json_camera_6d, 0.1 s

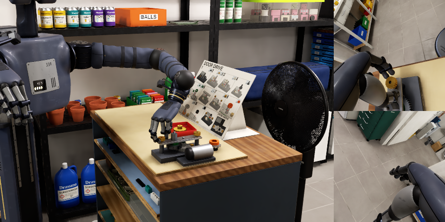R -374 7 953, 0 96 29, 82 17 -55, 96, tips 15 -12 123, 21 106 124, 4 106 125, -13 107 122, -28 104 102. L -19 95 1401, 0 96 30, 68 -22 70, 31, tips 15 -24 124, 24 -70 125, 6 -70 125, -10 -41 61, -22 -39 57. Base. Camera 590, 0 -96 -29
{"right": {"position": [-0.374, 0.007, 0.953], "rotation": [0.575, -0.236, 0.783, 0.818, 0.170, -0.550], "gripper": 0.096, "thumb": [0.015, -0.012, 0.123], "index": [0.021, 0.106, 0.124], "middle": [0.004, 0.106, 0.125], "ring": [-0.013, 0.107, 0.122], "little": [-0.028, 0.104, 0.102]}, "left": {"position": [-0.019, 0.095, 1.401], "rotation": [-0.732, -0.198, 0.652, 0.681, -0.219, 0.699], "gripper": 0.031, "thumb": [0.015, -0.024, 0.124], "index": [0.024, -0.070, 0.125], "middle": [0.006, -0.070, 0.125], "ring": [-0.010, -0.041, 0.061], "little": [-0.022, -0.039, 0.057]}, "base": [0.000, 0.000, 0.000]}

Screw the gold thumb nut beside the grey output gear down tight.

{"right": {"position": [-0.374, 0.008, 0.953], "rotation": [0.575, -0.235, 0.783, 0.818, 0.169, -0.550], "gripper": 0.096, "thumb": [0.015, -0.012, 0.123], "index": [0.021, 0.106, 0.124], "middle": [0.004, 0.106, 0.125], "ring": [-0.013, 0.107, 0.122], "little": [-0.028, 0.104, 0.102]}, "left": {"position": [-0.019, 0.094, 1.401], "rotation": [-0.949, -0.088, 0.303, 0.315, -0.273, 0.909], "gripper": 0.031, "thumb": [0.016, -0.024, 0.124], "index": [0.024, -0.070, 0.125], "middle": [0.006, -0.070, 0.125], "ring": [-0.010, -0.039, 0.064], "little": [-0.021, -0.039, 0.059]}, "base": [0.000, 0.000, 0.000]}
